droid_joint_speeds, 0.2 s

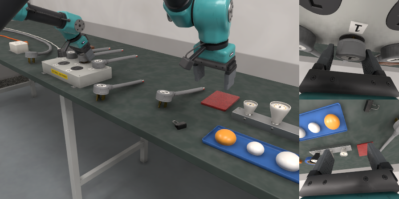R joints 14 31 89 -28 43 17, 667 -507 181, 25 -7 -97, 26 97 0, 80. L joints -8 69 43 -22 41 1, 933 160 84, 49 -13 -86, 25 97 0, 67. Camera -27 -646 432, 82 39 -43, 45 -89 3

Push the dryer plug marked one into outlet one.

[0.00, 0.00, 0.00, 0.00, 0.00, 0.00, 0.15, -0.02, -0.05, -0.07, 0.03, 0.12, -0.03, 0.29]
